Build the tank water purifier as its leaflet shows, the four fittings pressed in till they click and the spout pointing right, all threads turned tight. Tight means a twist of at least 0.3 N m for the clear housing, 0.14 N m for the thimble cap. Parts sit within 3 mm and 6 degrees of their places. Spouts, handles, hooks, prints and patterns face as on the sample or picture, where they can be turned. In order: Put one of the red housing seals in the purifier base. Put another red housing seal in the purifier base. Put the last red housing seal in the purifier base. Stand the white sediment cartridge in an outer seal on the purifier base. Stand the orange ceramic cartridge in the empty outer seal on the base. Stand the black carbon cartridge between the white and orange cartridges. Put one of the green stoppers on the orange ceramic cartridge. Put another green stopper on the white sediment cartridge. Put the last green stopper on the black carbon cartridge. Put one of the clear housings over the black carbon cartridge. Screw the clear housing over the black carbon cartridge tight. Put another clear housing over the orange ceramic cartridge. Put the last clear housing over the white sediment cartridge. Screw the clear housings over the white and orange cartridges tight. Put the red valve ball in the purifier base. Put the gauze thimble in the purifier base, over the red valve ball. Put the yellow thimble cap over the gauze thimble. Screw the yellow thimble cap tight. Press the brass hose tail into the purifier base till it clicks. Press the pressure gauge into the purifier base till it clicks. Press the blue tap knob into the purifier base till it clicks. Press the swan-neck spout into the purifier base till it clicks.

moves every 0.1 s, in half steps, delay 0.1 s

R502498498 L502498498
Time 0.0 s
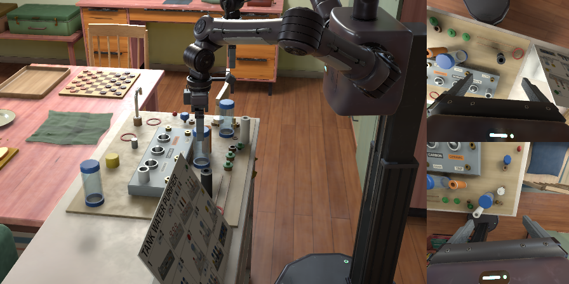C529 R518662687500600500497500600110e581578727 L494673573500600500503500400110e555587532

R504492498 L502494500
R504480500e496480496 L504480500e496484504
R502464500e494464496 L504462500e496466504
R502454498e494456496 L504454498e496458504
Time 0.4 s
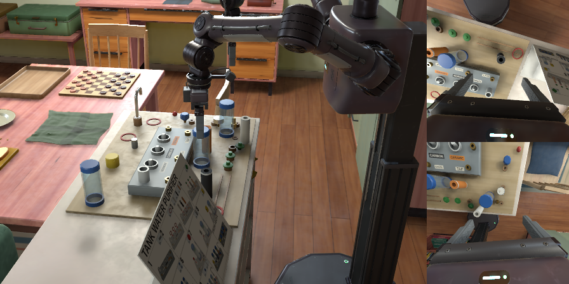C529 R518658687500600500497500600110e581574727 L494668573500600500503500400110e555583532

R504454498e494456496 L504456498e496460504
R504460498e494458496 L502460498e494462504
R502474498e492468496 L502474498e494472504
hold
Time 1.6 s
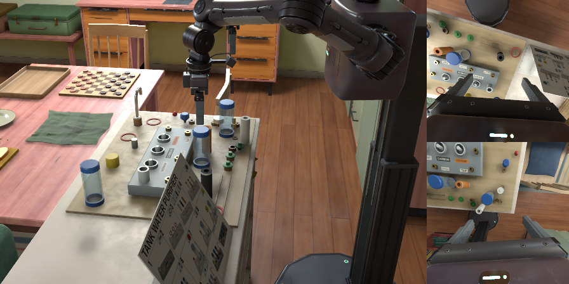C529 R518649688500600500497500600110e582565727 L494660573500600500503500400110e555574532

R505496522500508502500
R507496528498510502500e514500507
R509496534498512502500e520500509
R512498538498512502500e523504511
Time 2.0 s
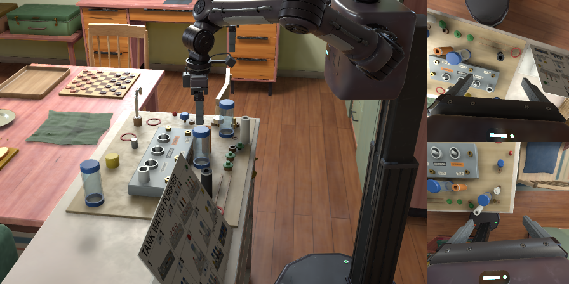C529 R519649694499600499505501600110e586566730 L494660573500600500503500400110e555574532

R512500542496514502500e525508515
R516500543496516502500e527510517
R520504545494516500500e531514519
R522508543492518500500e531518521
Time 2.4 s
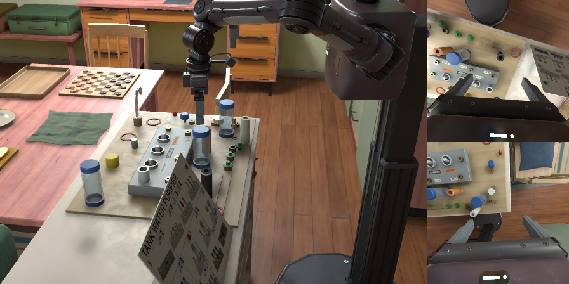C529 R522650704497600495516505599110e594570735 L494660573500600500503500400110e555574532

R524512541492518500500e533522523
R528516537490518500500e533526523
R527522529488516501500e533532523
R527526523486514499500e529538523
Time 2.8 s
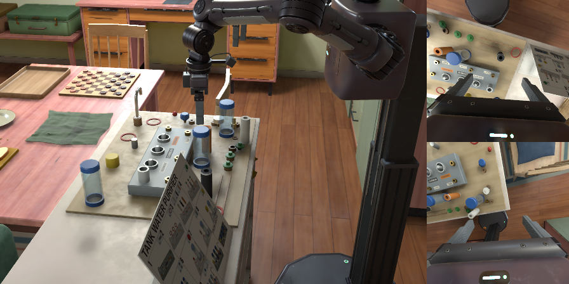C529 R527654712496599487529513595110e603577741 L494660574500600500503500400110e555574532

R525530515484514499500e525544523
R520532505482512501500e521546521
R516534495482508501500e515552521
R511534485482504501500e507558520
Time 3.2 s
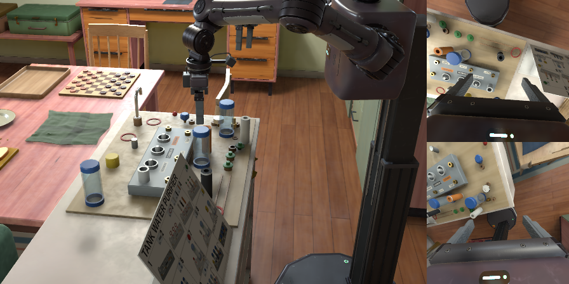C529 R531661714494596474537526589110e609588746 L494660574500600499503499400110e555574532

R507534476480500501500e501562518
R499532466480496503500e493564516
R494530456482494503500e481566513
R490530448482490503500e472568511
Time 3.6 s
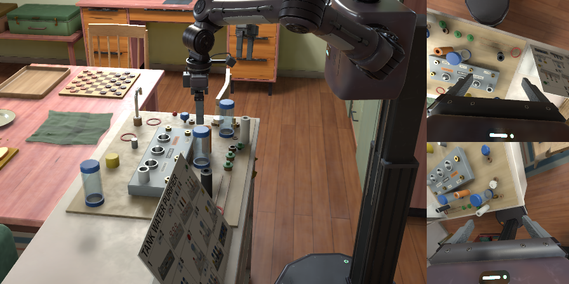C529 R530669707494591459535540585110e609600749 L494660574500600499503499400110e555574532

R487526440482486505500e466562505
R485522435486484505500e456556502
R483518433488482505500e450552498
R483514431490480504500e444544494 Le496502504
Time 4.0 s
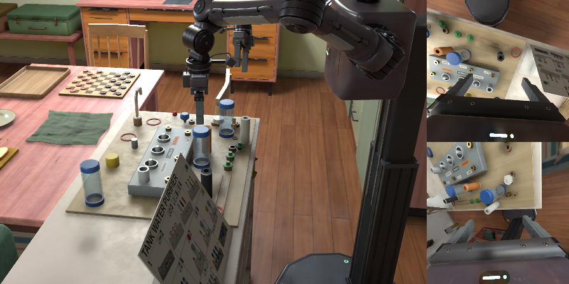C529 R526674694497586448524551583110e601612750 L494660574500600499503499400110e555574532

R485510429494478504500e440532493
R485506431496476506500e435522489
R487506435500474506500e437516483
R489502440504474506500e431504481
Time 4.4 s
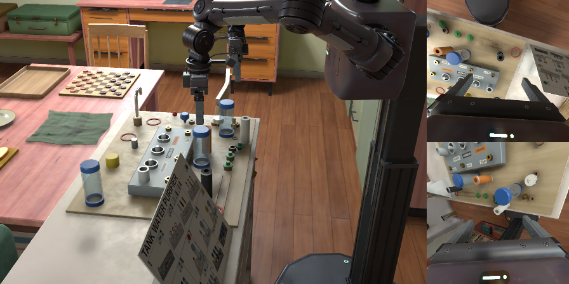C529 R523677679504584446506554584110e588617747 L494660573500600499503499400110e555574532

R490500446506474506500e437492477
R492500454508476508500e441484479
R492498462512476507500e441480475
R491498470514478507500e445470472
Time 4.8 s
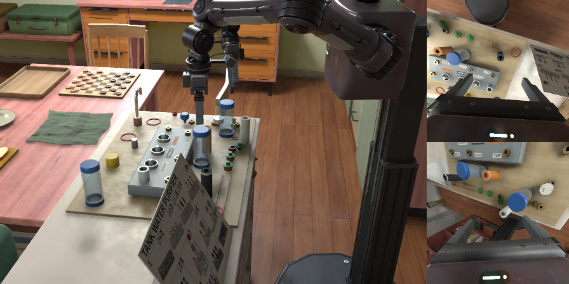C529 R520677669510588453487548587110e575614743 L494660573500600499503499400110e555574532

R489498478516480507500e449464472
R489494488518480509500e457462474
R490494496518482509500e463456472
R488492503518484507500e467456473
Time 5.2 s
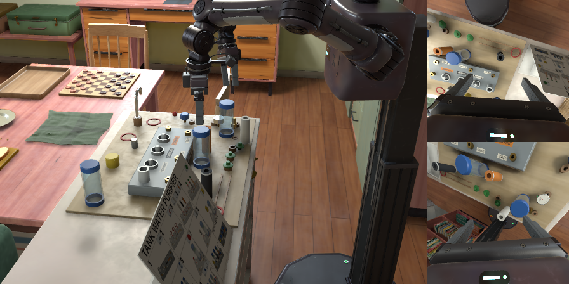C529 R517677666510594467471535589110e566605737 L494660573500600499503499400110e555574532

R486492507520486507500e469456471
R487490513520488509500e475458471
R487488517518490509500e483460475
R487488519516492507500e485460475
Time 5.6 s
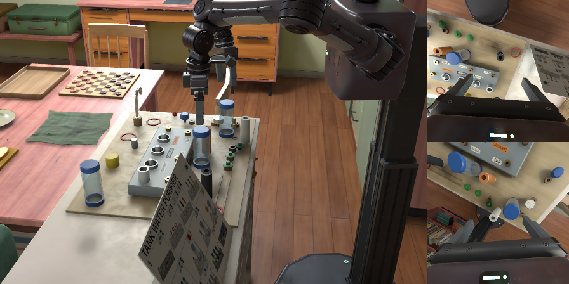C529 R513675669507598482460519590110e562596732 L494660573500600499503499400110e555574532

R487486519516494507500e487462477
R489486519516494507500e489466478
R491488518514496505500e491472480
R491488516512498503500e493476482
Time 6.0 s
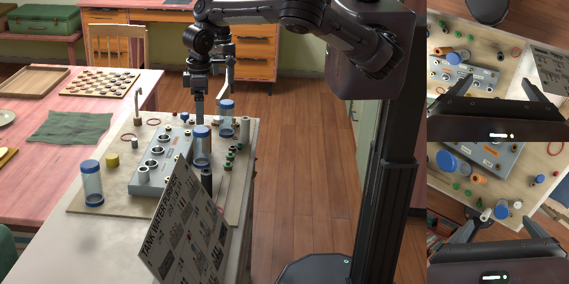C529 R510672673502600494456507589110e561588728 L494660573500600499503499400110e555574532

R493490514510498504500e495480486
R497492512506498504500e495486488
R498494506504498502500e496490492
R500494502
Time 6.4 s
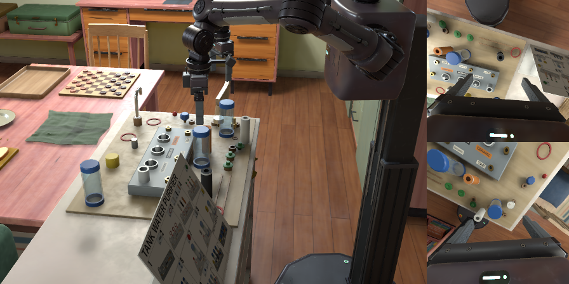C529 R508671676500600499454501589110e561585726 L494660573500600499503499400110e555574532

hold
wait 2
R504500500
B501500502
B507503512
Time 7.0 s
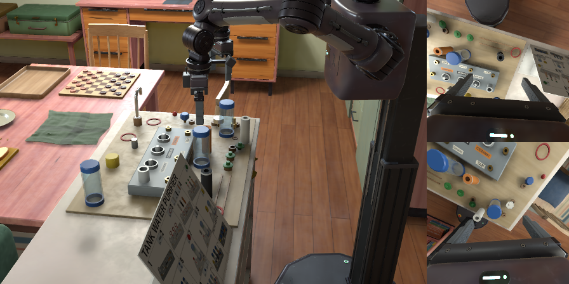C529 R508670676500600500454501589110e560585726 L494660573500600500503499400110e555574532

B516506528
R498500492502500500500 B525510544
B532513556
B536516563
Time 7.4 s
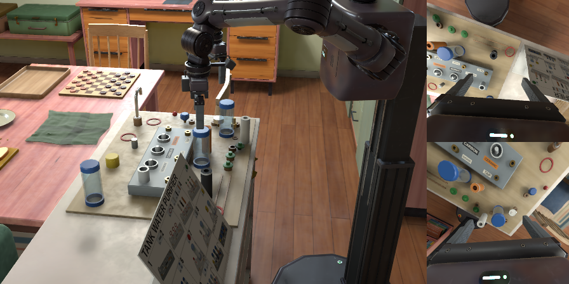C529 R496670661500600500446500584110e537585712 L492660557500600499513499401110e556574519

B536516564
R508494501 B533514559
B527512550
B520509537
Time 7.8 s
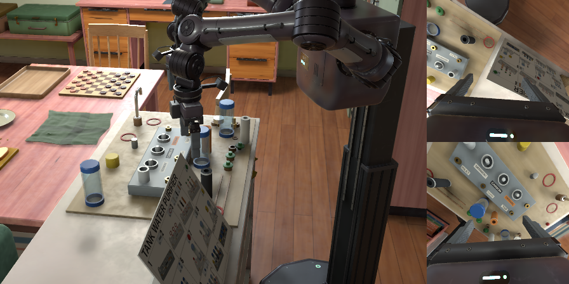C529 R474671626501600501431500572110e508585687 L490661523501600500532500405110e562574500

B510504520
hold
hold
hold
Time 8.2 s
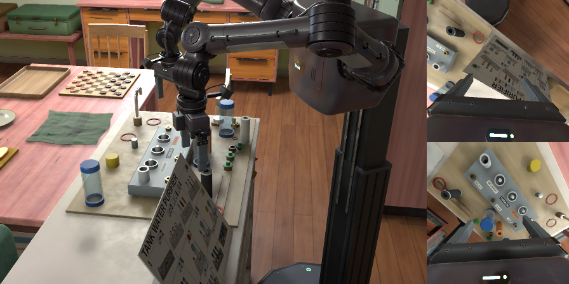C529 R471670616500600501427500568110e503585682 L492660515500600500537500407110e564574497

hold
hold
hold
hold
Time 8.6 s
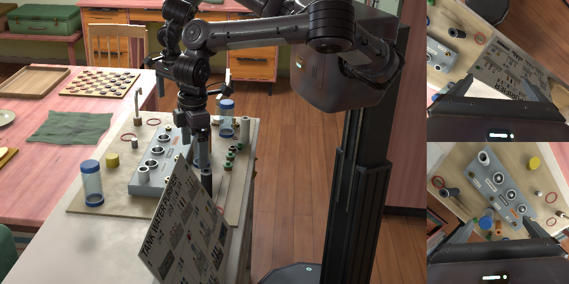C529 R471670617500600500427500568110e503585682 L492660516500600500537499407110e564574497

hold
hold
hold
E491503
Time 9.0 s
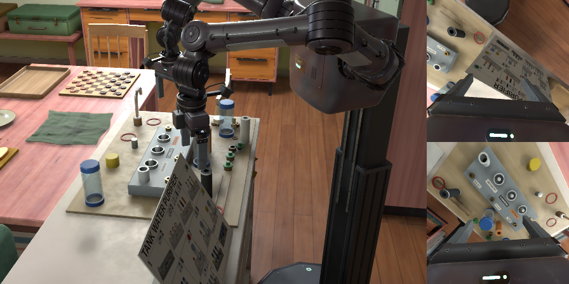C529 R471670617500600500427500568110e503585682 L492660516500600500537499407110e564574497

E467511
E435522
E409531
E401533
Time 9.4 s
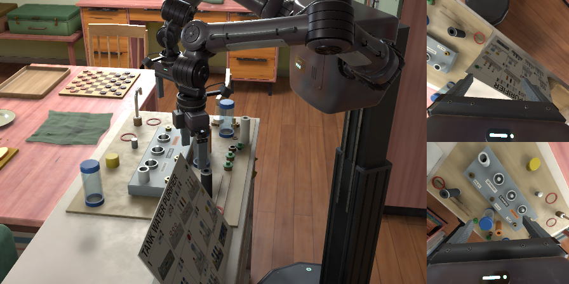C529 R471670617500600500427500568110e503585682 L492660515500600500537500407110e564574497

E415529
E446518
hold
hold
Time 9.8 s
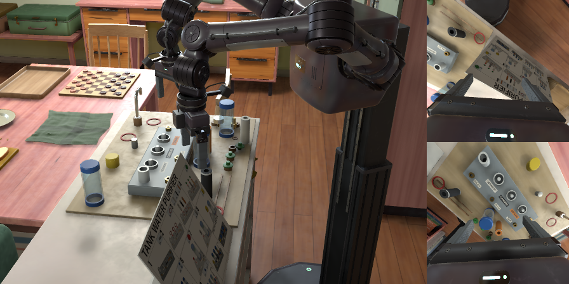C529 R471670617500600500427500568110e503585682 L492660516500600500537499407110e564574497

hold
hold
hold
hold
R493510512500500500464
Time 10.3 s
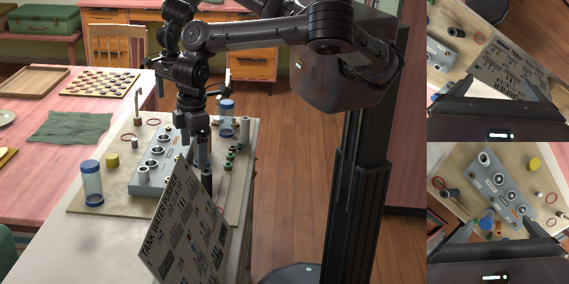C529 R471670617500600500427500568110e503585682 L492660516500600500537499407110e564574497

R477524526500498500500
R459542545
R444556560500498500500
R438566570500498500500
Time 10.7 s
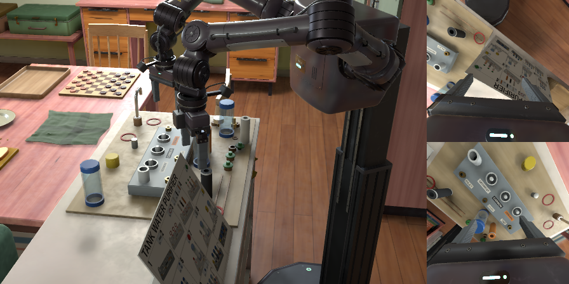C529 R460681628501600500426501567075e503590685 L492660515500600500537500407110e564574497

R434568571499496502500e493526504
R434568571499496502500e490534500
R434566571500496502500e485550495
R434568571500496502500e480556486
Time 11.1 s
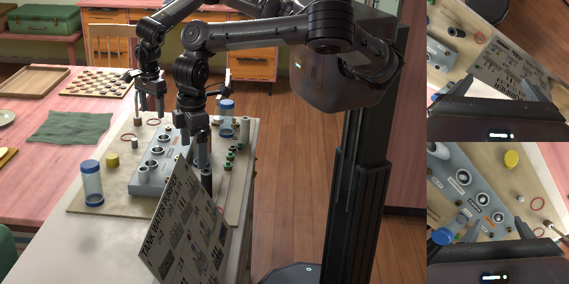C529 R447695642501600500424501565074e501598686 L492660516500600500537499407110e564574497

R433568571e481554482
R432568569500498502500e476556469
R434566569500496502500e473562455
R440560561
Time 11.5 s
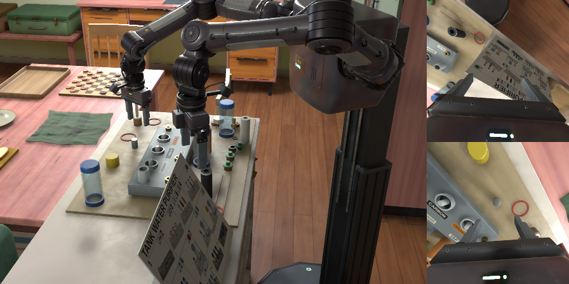C529 R430713661501600500423501563074e497610680 L492660516500600499537499407110e564574497

R447554556500498502500
R462546538
R478540520499498502500
R491524506
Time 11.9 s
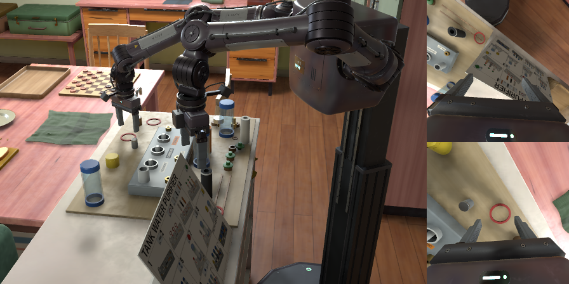C529 R422724669501600500422501562074e493622668 L492660516500600500537499407110e564574497

hold
R505496497500500502500
R508496498
hold
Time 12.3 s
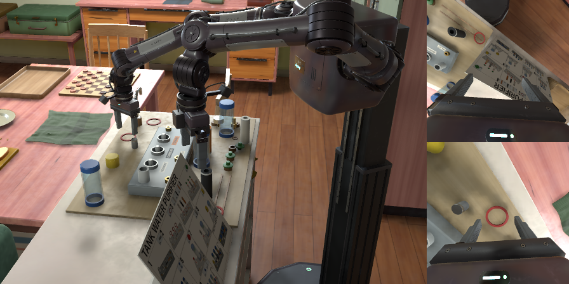C529 R422724669500600500422500562074e493624667 L492660516500600500537499407110e564574497

hold
hold
hold
R508510498
R508522498
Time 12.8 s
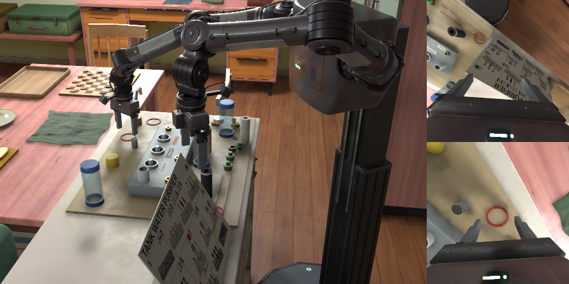C529 R421725668500600500422500562074e493624666 L492660516500600500537499407110e564574497

R508528500
R506524499
R508514498
hold
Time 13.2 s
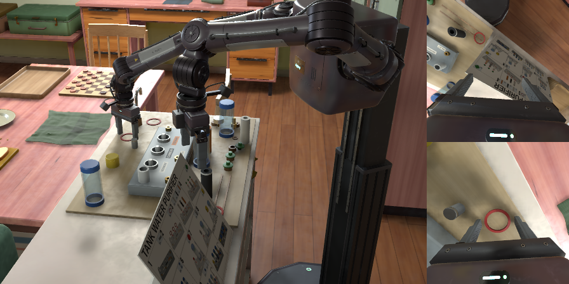C529 R422731668500600500422500562074e493629663 L492660516500600500537499407110e564574497

hold
R506498499500500500479
hold
hold
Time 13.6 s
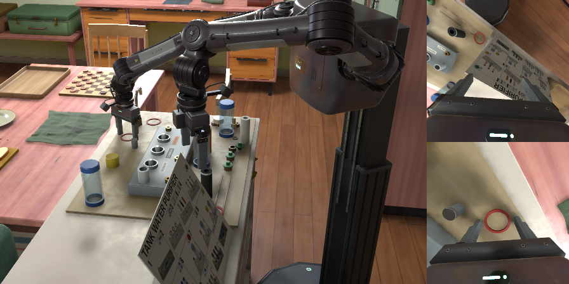C529 R422731668500600500422500562074e493630662 L492660516500600500537499407110e564574497

hold
hold
hold
hold
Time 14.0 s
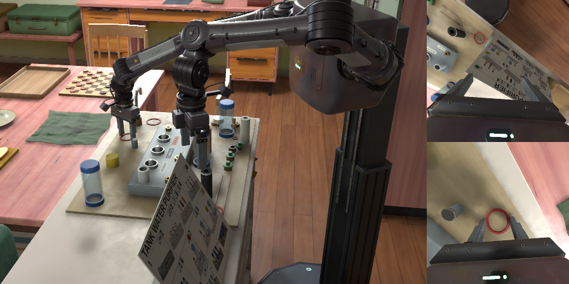C529 R421731669500600500422500562053e493630662 L492660516500600500537499407110e564575497

hold
R510478498
R511460495
R516448490
R523448482
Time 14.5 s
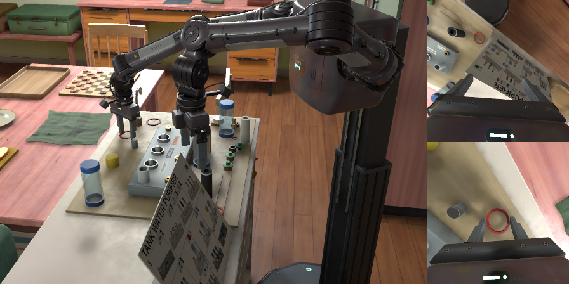C529 R422725668500600500422500562053e493623669 L492660516500600500537499407110e564574497

R525458476
R530470468
R543472449
R557468427e508470527
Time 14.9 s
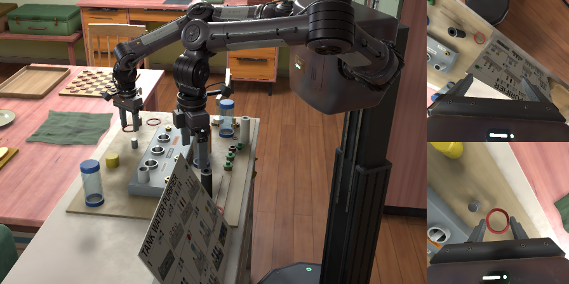C529 R427717662500600500422500562053e495616678 L492660516500600500537499407110e564575497

R566466415
R571470409
R568474414
R558480425
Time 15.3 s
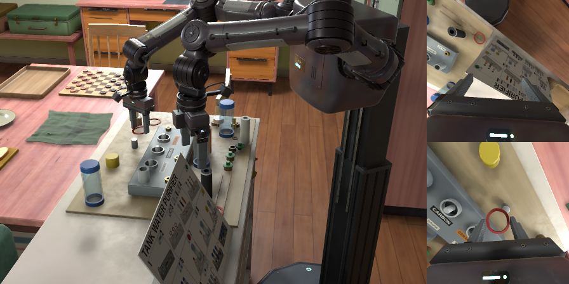C529 R443710640499600500422499562053e498611683 L492660516500600500537499407110e564574497

R543488445
R530496462
R532502460e491496479
R538508452
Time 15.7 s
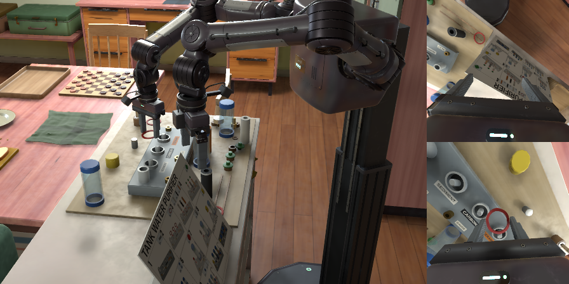C529 R449709631500600500422500562053e497611681 L492660516500600500537499407110e564574497

R533520457
R523530474
R511524487500500500500
R503516497
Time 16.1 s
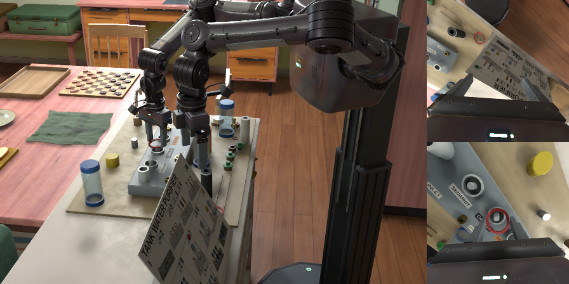C529 R455714623500600500422500562053e495613678 L492660515500600500537500407110e564574497

R502510501
R502506501
hold
hold
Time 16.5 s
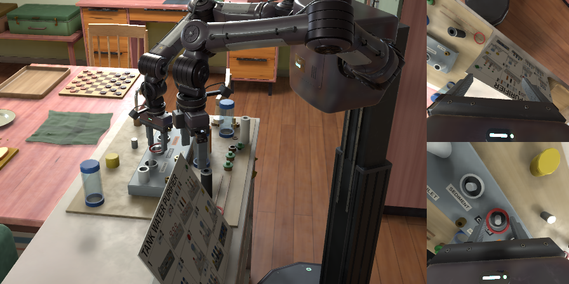C529 R455716624500600500422500562053e495614677 L492660516500600500537499407110e564574497

hold
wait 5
R504498499
R506498499
hold
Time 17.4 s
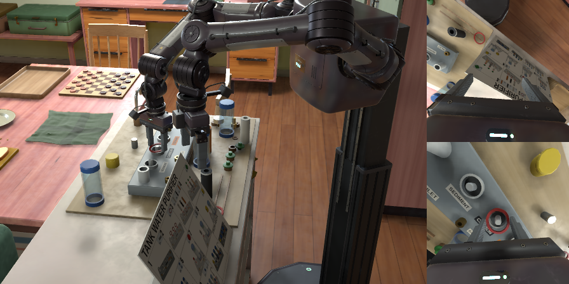C529 R455716623500600500422500562053e495614678 L492660516500600500537499407110e564574497

hold
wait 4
R500498498
R498500499
R500504498
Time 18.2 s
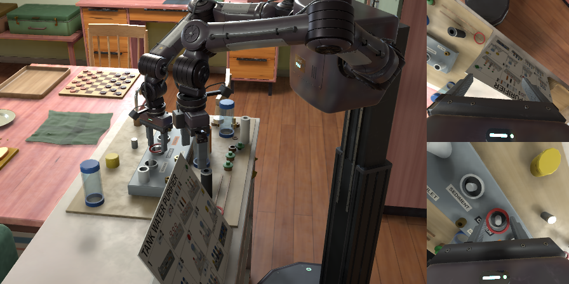C529 R455716623500600500422500562053e495614677 L492660516500600500537499407110e564574497

R502504500502500500514
hold
R502498500
hold
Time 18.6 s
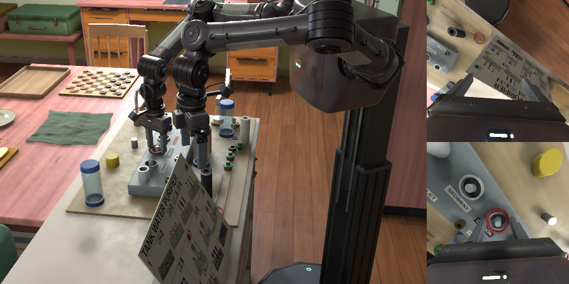C529 R455717623500600501422500562053e495614676 L492660516500600500537499407110e564574497

hold
hold
hold
hold
R505478497
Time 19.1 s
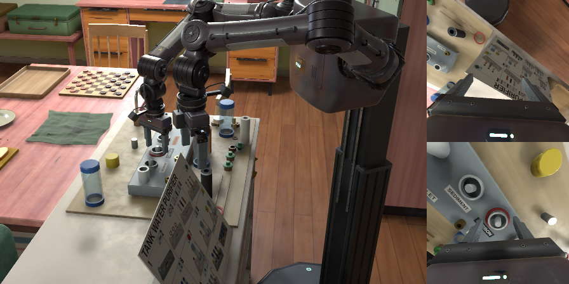C529 R455717623500600501422500562067e495614676 L492660516500600500537499407110e564574497

R510460489498500500500
R525454465
R543460439498498499500
R558468414e485488454
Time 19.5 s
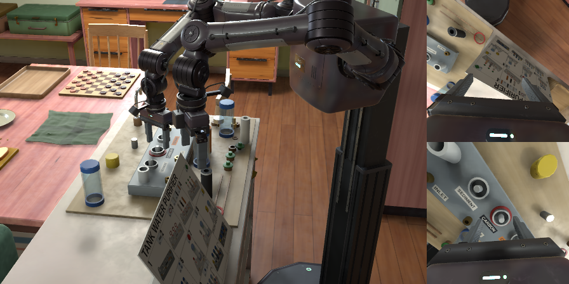C529 R458709618500600499422500562067e495612676 L492660516500600500537499407110e564574497

R567476400498498499507
R567480394498498499500
R570482395495498497500e486484423
R570482397e488480423
